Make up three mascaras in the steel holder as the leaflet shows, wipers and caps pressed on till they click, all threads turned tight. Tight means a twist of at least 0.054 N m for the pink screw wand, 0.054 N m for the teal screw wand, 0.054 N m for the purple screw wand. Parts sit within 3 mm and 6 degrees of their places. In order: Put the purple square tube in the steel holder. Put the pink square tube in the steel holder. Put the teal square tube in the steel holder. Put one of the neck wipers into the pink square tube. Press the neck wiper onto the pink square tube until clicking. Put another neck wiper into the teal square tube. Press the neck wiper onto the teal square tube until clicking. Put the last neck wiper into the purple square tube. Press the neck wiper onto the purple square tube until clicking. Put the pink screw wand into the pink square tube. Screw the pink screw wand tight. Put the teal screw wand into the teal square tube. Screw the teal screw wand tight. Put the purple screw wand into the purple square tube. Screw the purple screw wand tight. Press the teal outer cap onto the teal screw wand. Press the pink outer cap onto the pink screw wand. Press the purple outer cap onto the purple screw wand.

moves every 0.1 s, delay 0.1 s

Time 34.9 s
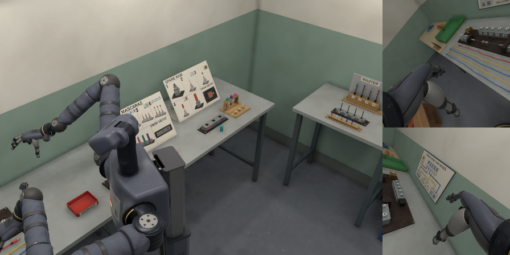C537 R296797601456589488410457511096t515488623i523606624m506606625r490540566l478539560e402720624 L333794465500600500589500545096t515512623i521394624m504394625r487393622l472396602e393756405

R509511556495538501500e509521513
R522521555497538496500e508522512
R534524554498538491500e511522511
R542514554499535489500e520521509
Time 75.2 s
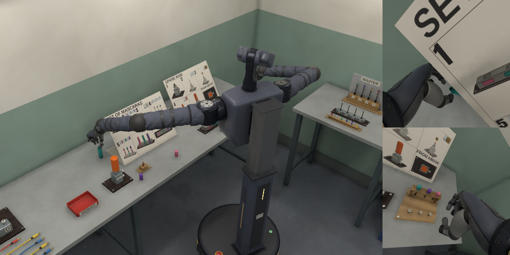C537 R592835805500600500455500589011t518529606i518565608m506543574r490540566l478539560e672771744 L360852681500600500574500432033t514477624i524430625m506429625r490460566l478461559e432769618

L500523500
L500525500
L500520500
L500512500
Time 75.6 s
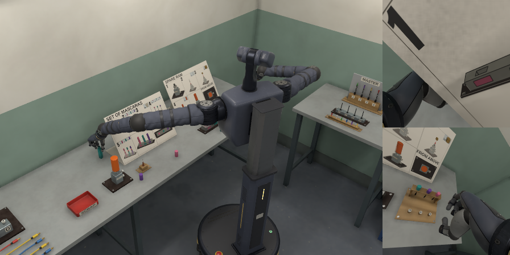C537 R592835805500600500455500589011t518529606i518565608m506543574r490540566l478539560e672771744 L360861681500600500575499434033t514477624i524430625m506429625r490460566l478461559e432772622

L500505499
hold
hold
hold
L500486500
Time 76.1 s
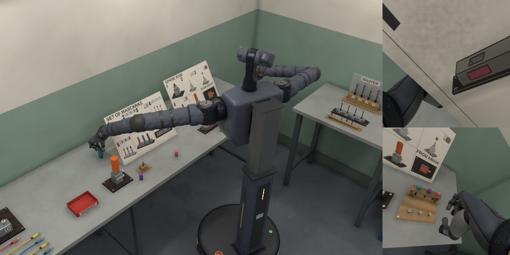C537 R592835805500600500455500589011t518529606i518565608m506543574r490540566l478539560e672771744 L360863681500600500575500434033t514477624i524430625m506429625r490460566l478461559e432774623

L500472500
L500468500
L501473500500501500500
L500484500
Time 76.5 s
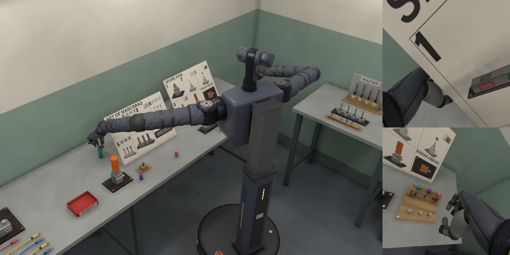C537 R592835805500600500455500589011t518529606i518565608m506543574r490540566l478539560e672771744 L360854681500600500575500434033t514477624i524430625m506429625r490460566l478461559e432770619

hold
hold
hold
L500505499
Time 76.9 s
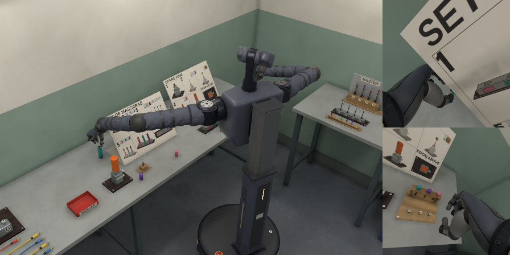C537 R592835805500600500455500589011t518529606i518565608m506543574r490540566l478539560e672771744 L360850681500600500575500433033t514477624i524430625m506429625r490460566l478461559e433769617

L500511499
L500518499
L500523500
L500522500501500500500
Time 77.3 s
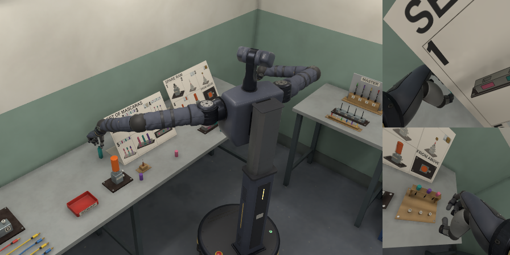C537 R592835805500600500455500589011t518529606i518565608m506543574r490540566l478539560e672771744 L360856681500600500575500433033t514477624i524430625m506429625r490460566l478461559e432772620

L500518500
L501512500
L501506501
L500502500
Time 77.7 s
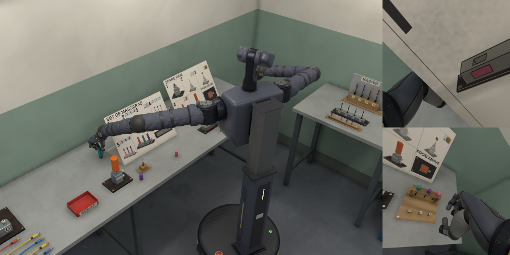C537 R592835805500600500455500589011t518529606i518565608m506543574r490540566l478539560e672771744 L360863681500600501575500433033t514477624i524430625m506429625r490460566l478461559e432774622

hold
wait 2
Lt501492500i500507500m500508500
Lt501488500i500511500m500512500
Li500511500m500512500
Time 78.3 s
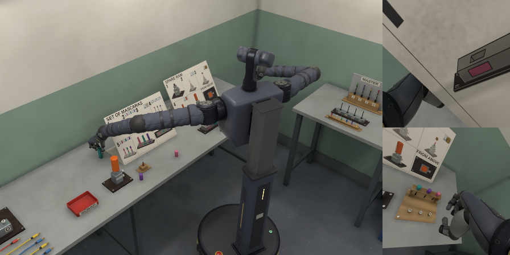C537 R592835805500600500455500589011t518529606i518565608m506543574r490540566l478539560e672771744 L360863681500600501575500433026t515474624i524433625m506432626r490460566l478461559e432774623

Lt500499499i499500500m500501499
Lt501492497i499502499m500502498r500499498l500500499
Lt502483494i498505497m500506496r500500497l501500497
Lt502480493i499509497m500509496
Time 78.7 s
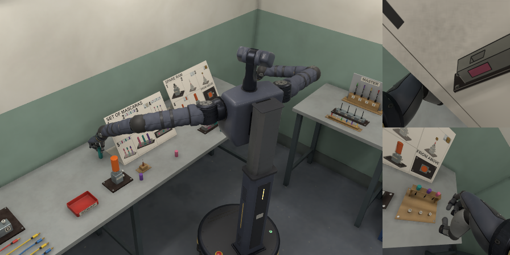C537 R592835805500600500455500589011t518529606i518565608m506543574r490540566l478539560e672771744 L360863681500600501575500433016t516468624i524437625m506437625r490460565l478461559e432774623

Lt501483494r500500497
L501491500t501483494i499510497m499510496r500500497l501500498
L503475499l501500498
L507459498500501499500r500500497l500500498
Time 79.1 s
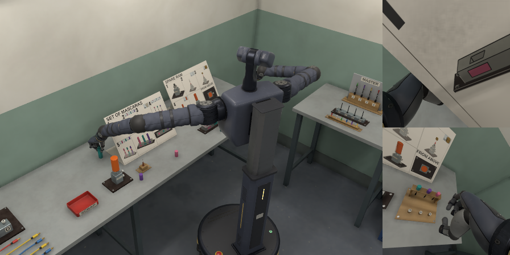C537 R592835805500600500455500589011t518529606i518565608m506543574r490540566l478539560e672771744 L360862681500600501575500433013t516466623i524438625m506438625r490460562l479461556e432774622

L513448497l500500498
L519442496500501499500
L522439495500501499500r500499497l500499498
L523439495
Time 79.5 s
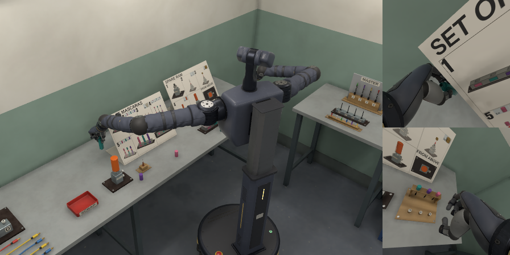C537 R592835805500600500455500589011t518529606i518565608m506543574r490540566l478539560e672771744 L365842680501600501574500433013t516466623i524439624m505438625r490460559l479461554e435768609

L524439495499502499500
L526440496499502498500t500483494r499499499l500499499e510505480
L529441498500502498500e508506486
L534445501e506504491
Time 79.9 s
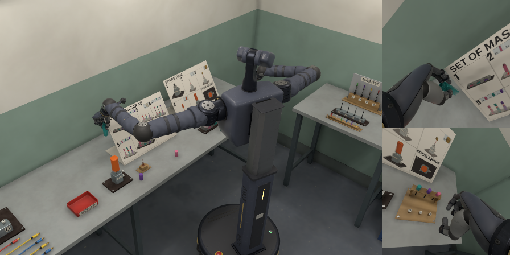C537 R592835805500600500455500589011t518529606i518565608m506543574r490540566l478539560e672771744 L376816678501600500573499431012t516466623i524439624m505438625r490459557l479459552e440768597

L541450506500502498500r500498499l500499499e503502496
L548460512
L554470518499502498500
L558481523
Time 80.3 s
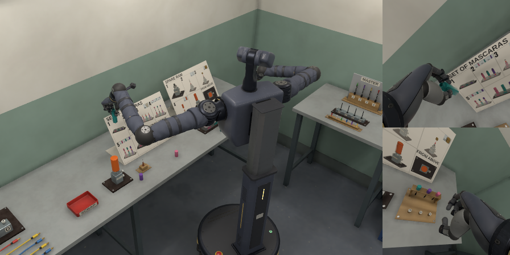C537 R592835805500600500455500589011t518529606i518565608m506543574r490540566l478539560e672771744 L395794681503600501572499430012t515466623i524439624m505438625r490457556l478458551e442770594

L559490527
L560496529500502498500
L560499529
L560501529500502498500
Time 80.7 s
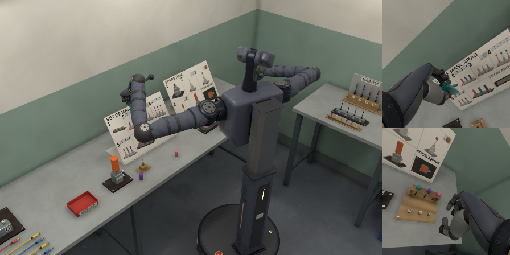C537 R592835805500600500455500589011t518529606i518565608m506543574r490540566l478539560e672771744 L420789692504600501570498429012t515466623i524439624m505438625r490457556l478458551e439766599

L559501529499502498500
L559500529e488481536
L559500529500501498500e490476541
L559499528
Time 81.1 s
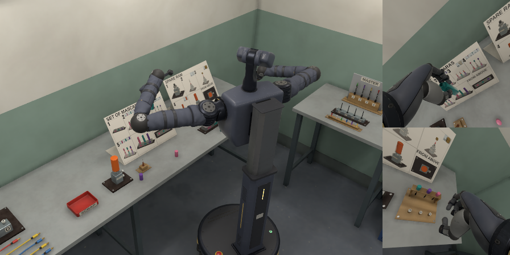C537 R592835805500600500455500589011t518529606i518565608m506543574r490540566l478539560e672771744 L442790703505600500569496428012t515466623i524439624m505438625r490457556l478458551e435761610

L559500528500502499500
L559500528500502499500
L558500529500502498500e506473562
L558499529e512472564
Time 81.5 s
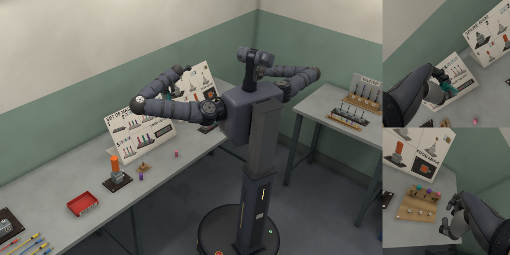C537 R592835805500600500455500589011t518529606i518565608m506543574r490540566l478539560e672771744 L470790717507600500567495426012t515466623i524439624m505438625r490457556l478458551e433747639

L559499528500501499500t499484494e518474565
L559500528500501499500e524479565
L559500528501501499500e530482563
L558501529501502499500e535485559
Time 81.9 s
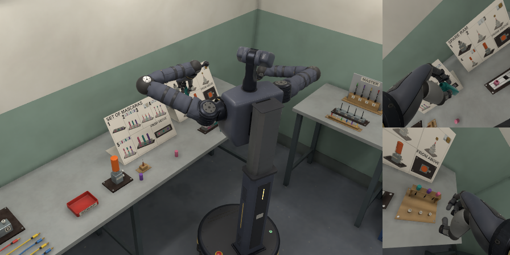C537 R592835805500600500455500589011t518529606i518565608m506543574r490540566l478539560e672771744 L491790728508600500566495425012t515466623i524439624m505438625r490457556l478458551e440739660

L557504529e539490556
L554513530500501498500e540498552
L550523531500501498500e539507548
L540536530e534516541
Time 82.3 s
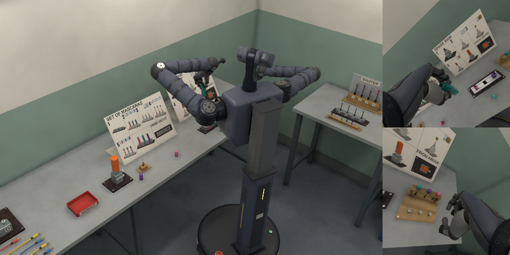C537 R592835805500600500455500589011t518529606i518565608m506543574r490540566l478539560e672771744 L518793743509600499565494424012t515466623i524439624m505438625r490457556l478458551e460736690

L529547528501502499500e526525533
L517555526e519531526
L508559523501501499500e513535520
L502561521501501499500e508537515
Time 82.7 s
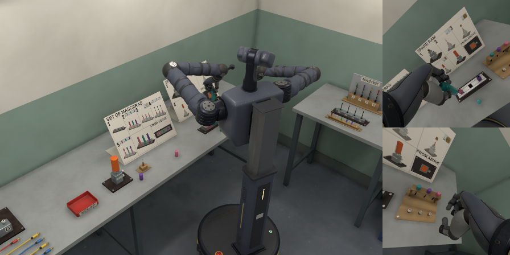C537 R592835805500600500455500589011t518529606i518565608m506543574r490540566l478539560e672771744 L530814755510599499563493423012t515466623i524439624m505438625r490457556l478458551e470748702

L500563520501502499500e509539513
L499560518e508538510
L499555515501501499500e507536507
L498546511e507528506
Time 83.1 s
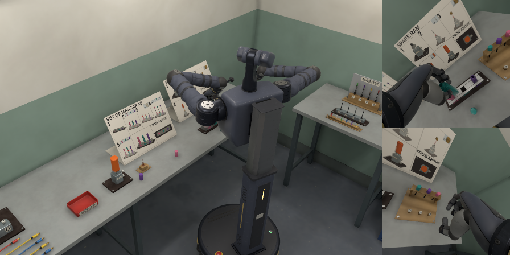C537 R592835805500600500455500589011t518529606i518565608m506543574r490540566l478539560e672771744 L531836762511599499562492422012t515466623i524439624m505438625r490457556l478458551e473760707

L498536506
L498523503
L499510501
hold
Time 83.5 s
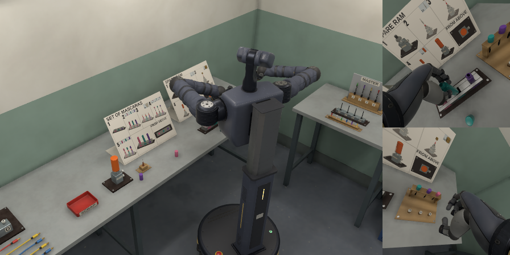C537 R592835805500600500455500589011t518529606i518565608m506543574r490540566l478539560e672771744 L531852766512599500561492421012t515466623i524439624m505438625r490457556l478458551e476770708

hold
L500500500500501500500
L501502499503505500500
L501504499506508500500
L501505499505507500500
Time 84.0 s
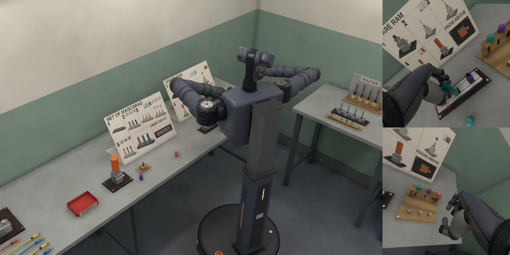C537 R592835805500600500455500589011t518529606i518565608m506543574r490540566l478539560e672771744 L531853766512599501559494419012t515466623i524439624m505438625r490457556l478458551e475771708

L500505499
L499504500
L499503500
L499501500
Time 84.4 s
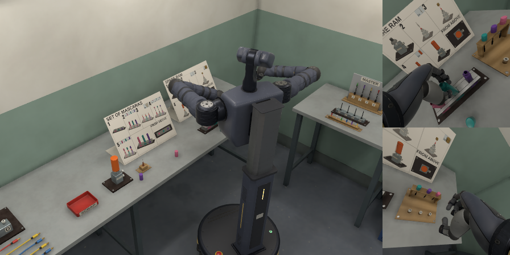C537 R592835805500600500455500589011t518529606i518565608m506543574r490540566l478539560e672771744 L531855766512599505554498416012t515466623i524439624m505438625r490457556l478458551e474772707

L498501500
L498501500
hold
L501502500500500503500t501484495i498508497m501509496
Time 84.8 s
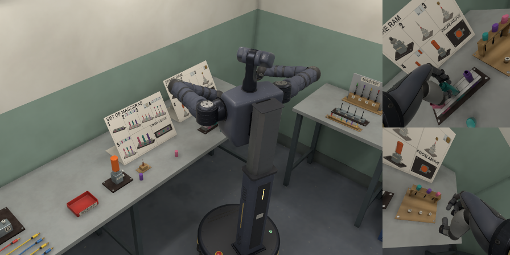C537 R592835805500600500455500589011t518529606i518565608m506543574r490540566l478539560e672771744 L530855766512599505554498416012t515466623i524439624m505438625r490457556l478458551e474772707

L503503500500500505500e509505504
L505504500500500506500e510509504
L505505500500500506500e511511504
L504505500500500506500e511509504
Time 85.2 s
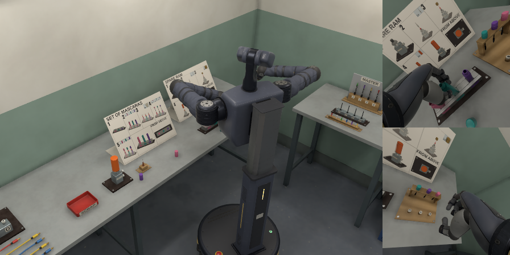C537 R592835805500600500455500589011t518529606i518565608m506543574r490540566l478539560e672771744 L532857766505600505554501416013t515467623i524440624m506438625r490457556l478458551e478776709

L503505500500500504500e510505504
L502505500500500503500
L500505500
L500505500
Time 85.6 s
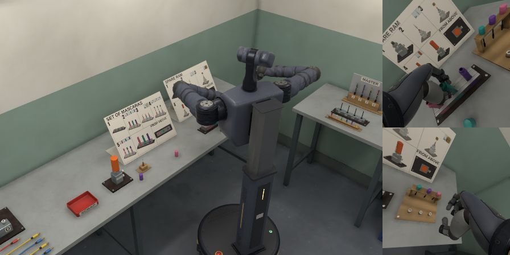C537 R592835805500600500455500589011t518529606i518565608m506543574r490540566l478539560e672771744 L532859766500600504554504416013t515467623i524440624m506438625r490457556l478458551e480777710

L500506499
L500506499
L500505500
L500503500
